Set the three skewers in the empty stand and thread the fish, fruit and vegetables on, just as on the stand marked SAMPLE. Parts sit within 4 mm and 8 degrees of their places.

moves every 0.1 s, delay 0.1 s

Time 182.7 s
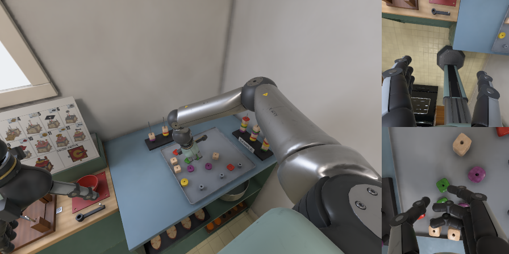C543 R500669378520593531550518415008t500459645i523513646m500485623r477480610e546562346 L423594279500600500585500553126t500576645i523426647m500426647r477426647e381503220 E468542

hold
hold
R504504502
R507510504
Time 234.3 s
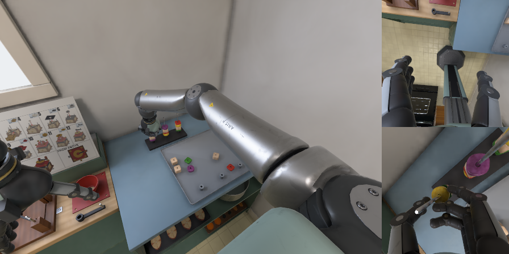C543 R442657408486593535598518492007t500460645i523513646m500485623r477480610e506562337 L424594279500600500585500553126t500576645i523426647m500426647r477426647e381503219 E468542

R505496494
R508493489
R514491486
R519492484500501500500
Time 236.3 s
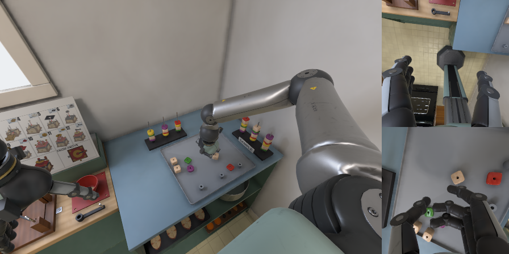C543 R521662378507593537577518439007t500460645i523513646m500485623r477480610e577555340 L423594279500600500585500553126t500576645i523426647m500426647r477426647e380503220 E468542

R518506493500502499500
R510506495500501500500e508506497
R505505498e505508497
R501503499e502508499
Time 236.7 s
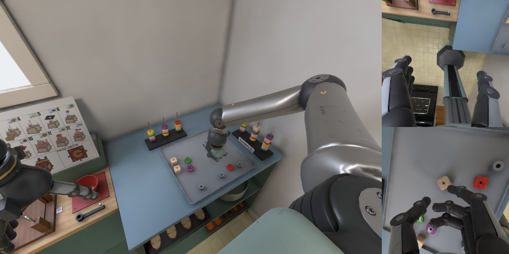C543 R527666376508593536576517438007t500460645i523513646m500485623r477480610e582558338 L423594279500600500585500553126t500576645i523426647m500426647r477426647e381503220 E468542

R500501499
hold
hold
hold
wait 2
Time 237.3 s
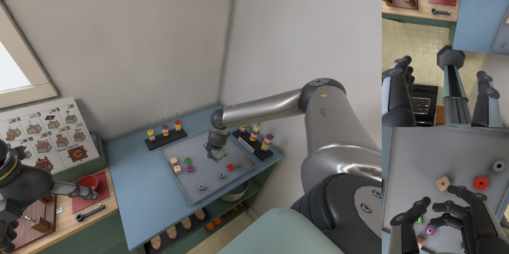C543 R527666376508593536576517438007t500460645i523513646m500485623r477480610e583559338 L423594279500600500585500553126t500576645i523426647m500426647r477426647e381503220 E468542

R499499499
R498499499
hold
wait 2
R503504502
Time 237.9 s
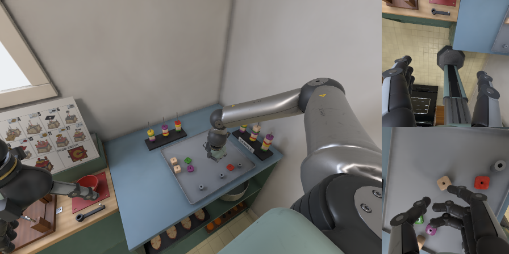C543 R527666376508593536576517438007t500460645i523513646m500485623r477480610e582559338 L423594279500600500585500553126t500576645i523426647m500426647r477426647e381503220 E468542

R506509506
R508515508
R509519508
R505518505
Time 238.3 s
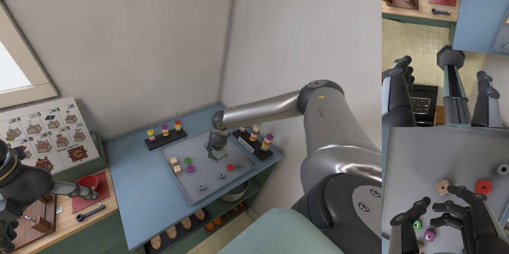C543 R529672379509593536576517438007t500460645i523513646m500485623r477480610e582562338 L423594279500600500585500553126t500576645i523426647m500426647r477426647e380503220 E468542

R501514501
R499508499
R500504498
R500501498
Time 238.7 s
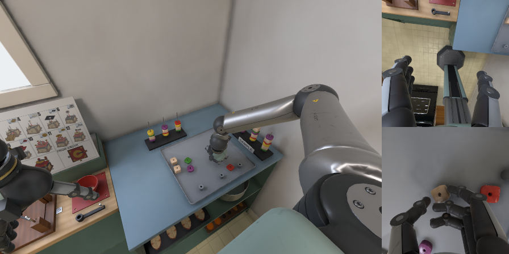C543 R530678380508593536576517438007t500460645i523513646m500485623r477480610e581564338 L423594279500600500585500553126t500576645i523426647m500426647r477426647e381503220 E468542

hold
hold
Rt500504500
hold
hold
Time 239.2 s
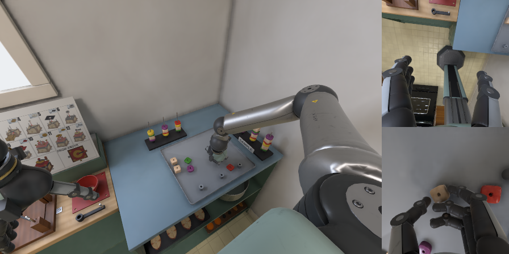C543 R530678380508593536576517438004t500463645i523513646m500485623r477480610e581564338 L423594279500600500585500553126t500576645i523426647m500426647r477426647e380503220 E468542

Rt500504501
Rt500504501
Rt500504500
Rt500505500
Rt500505500
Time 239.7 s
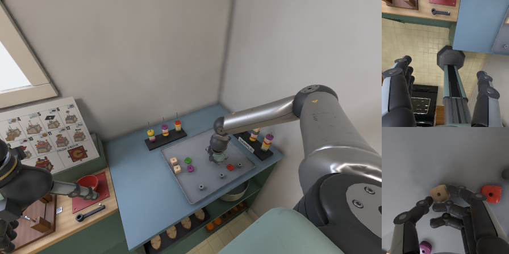C543 R530678380508593536576517438000t500467645i523513646m500485623r477480610e581564338 L423594279500600500585500553126t500576645i523426647m500426647r477426647e380503220 E468542

Rt500505500
Rt500505500
Rt500505500
hold
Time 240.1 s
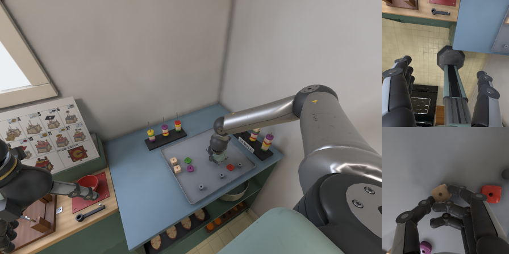C543 R530678380508593536576517438000t500471645i523513646m500485623r477480610e581564338 L423594279500600500585500553126t500576645i523426647m500426647r477426647e380503220 E468542

R500498499
R499493499i500498500
R498486500
R491479505500499500500
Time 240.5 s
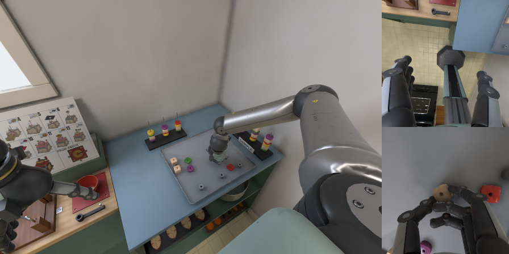C543 R530676380508593536576517438000t500474646i523515647m500485623r477480610e582563338 L423594279500600500585500553126t500576645i523426647m500426647r477426647e380503220 E468542

R483474511500498500500i500496499
R475471517500495500500
R469469522500492500500e478485510
R467471524500491499500
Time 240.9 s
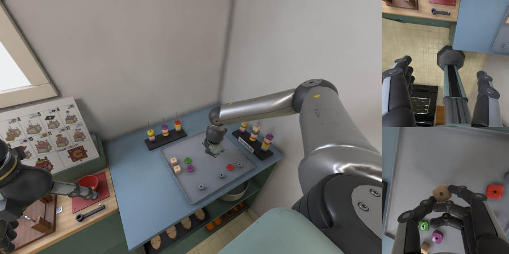C543 R521665387506593536580518442000t500473646i523514647m500485623r477480610e576558341 L423594279500600500585500553126t500576645i523426647m500426647r477426647e380503220 E468542

R465472525500490499500
R465473525500488500500
R466473525501488501500
R467473525501488500500
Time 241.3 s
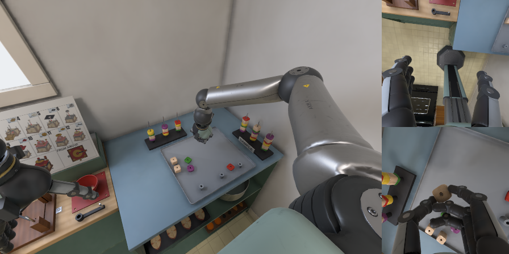C543 R508653397501593537587517454000t500473646i523514647m500485623r477480610e568553343 L423593279500600500585500553126t500576645i523426647m500426647r477426647e381503219 E468542

R465473526500488500500
R465473526500488500500
R465474525500489500500
R469476522501491501500
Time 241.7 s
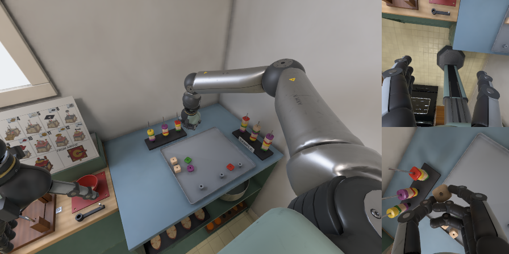C543 R491641410494593536595517473000t500473646i523514647m500485623r477480610e552549346 L423593279500600500585500553126t500576645i523426647m500426647r477426647e381503219 E468542

R473479519501493501500
R481484514500496500500
R486488509500497500500
R491492505
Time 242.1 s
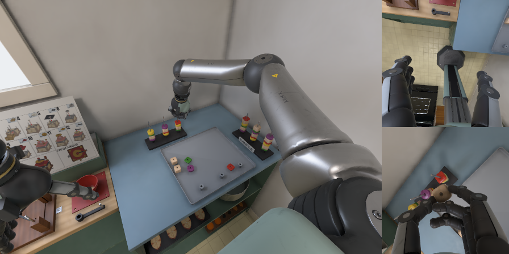C544 R480633418490593535597517482000t500473646i523514647m500485623r477480610e542547346 L423593279500600500585500553126t500576645i523426647m500426647r477426647e381502219 E468542

R494494503501499500500
R496496502
R498497501
R499498500
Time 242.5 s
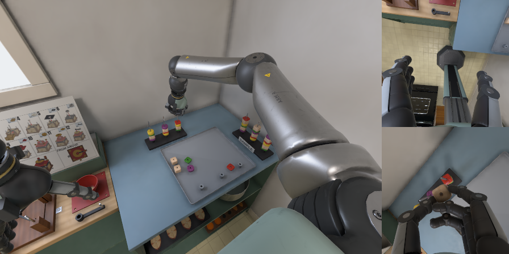C544 R477631420489593536597517484000t500473646i523514647m500485623r477480610e539546345 L423593279500600500585500553126t500576645i523426647m500426647r477426647e381502219 E468542

hold
hold
hold
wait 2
R501499505
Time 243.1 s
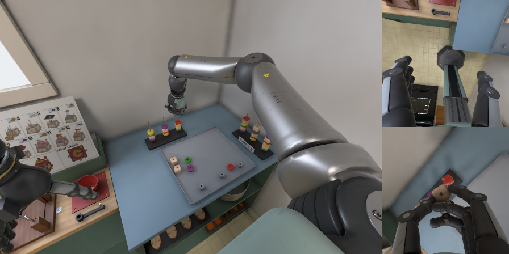C544 R477630420490593536597517484000t500473646i523514647m500485623r477480610e538546345 L423593279500600500585500553126t500576645i523426647m500426647r477426647e381503219 E468542

R502499511
R501499514
R501499515
R501499511
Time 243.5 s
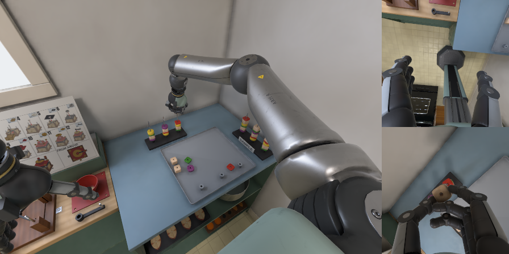C544 R477631425489593536597517484000t500473646i523514647m500485623r477480610e534548345 L423593279500600500585500553126t500576645i523426647m500426647r477426647e381503219 E468542

R501499505
R502501501
R501503499
R501505498
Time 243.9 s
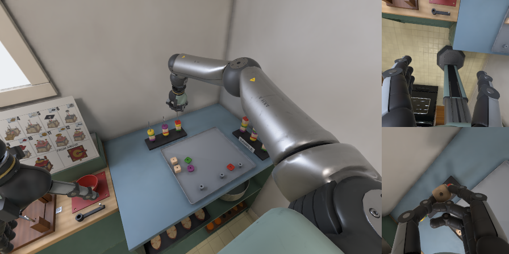C544 R478631429490593536597517484000t500473646i523514647m500485623r477480610e531549345 L424593279500600500585500553126t500576645i523426647m500426647r477426647e381502219 E468542

R500505498
R500505498
R500505498
R501510498
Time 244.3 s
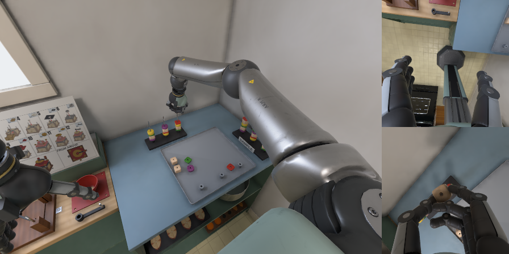C544 R478634429489593536597517484000t500473646i523514647m500485623r477480610e530551345 L423593279500600500585500553126t500576645i523426647m500426647r477426647e381502219 E468542

R501517498
R501524498
R501527498
R503525498500500500500
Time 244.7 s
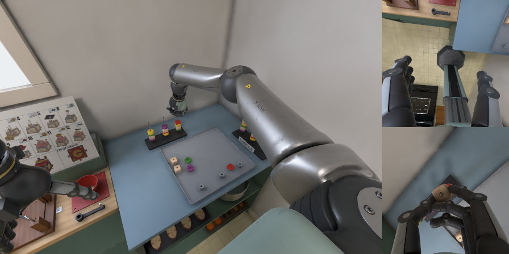C543 R478643429490593536597517484000t500473646i523514647m500485623r477480610e529557345 L423593279500600500585500553126t500576645i523426647m500426647r477426647e381503219 E468542

R504521498
R503513498
R502506497
R501502497
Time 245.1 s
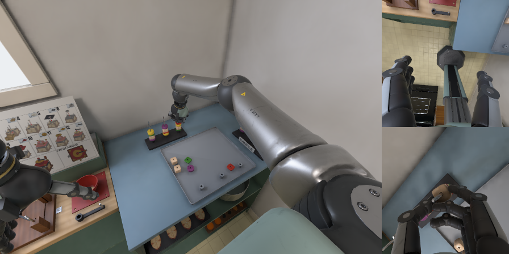C544 R479651429490593536597517484000t500473646i523514647m500485623r477480610e528561345 L424593279500600500585500553126t500576645i523426647m500426647r477426647e381502219 E468542

hold
hold
hold
hold
R502499498
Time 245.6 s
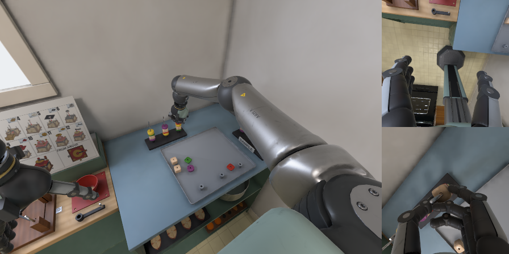C544 R479652429489593536597517484000t500473646i523514647m500485623r477480610e528561345 L423593279500600500585500553126t500576645i523426647m500426647r477426647e381503219 E468542

hold
hold
R501499498
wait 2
Rt500494501i500499499
Rt500493501
